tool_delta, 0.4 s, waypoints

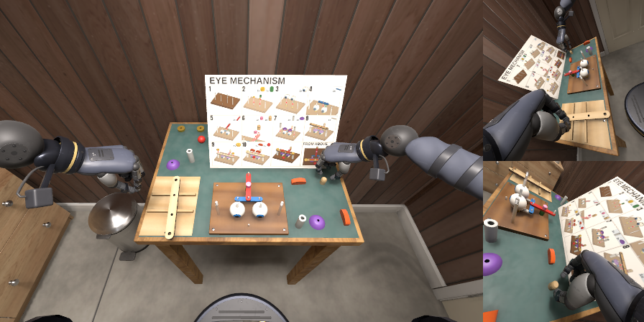R 269 564 387, 0 100 0, -87 0 50, 14, tips 15 26 124, 15 66 126, 6 43 74, -10 41 66, -21 39 60. L -251 439 263, 0 100 0, -87 0 -50, 0, tips 15 -40 124, 17 -51 125, 7 -44 68, -10 -41 60, -22 -40 55. Base. Head 0 52. Camera 1473, 0 79 62, 100 0 0

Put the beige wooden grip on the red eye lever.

R500500503500500500499t500500500i500500500m500500500r500499500l500499500 L500499501500500500500t501496499i500503499m500500500r499500500l500500500 B500500500 E500500
